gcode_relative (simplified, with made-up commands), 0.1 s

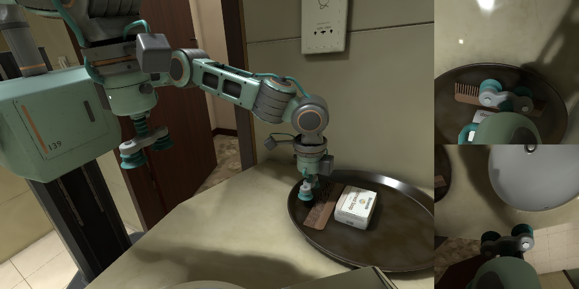R 626 -105 271, 0 0 -100, 0 -100 0, 40. L 741 204 29, 1 0 -100, 5 100 0, 40. Camera 875 -270 403, -57 70 -43, 81 57 -15

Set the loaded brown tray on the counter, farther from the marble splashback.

T2 G91 G1 X-0.3 Y-0.7 Z-4.0
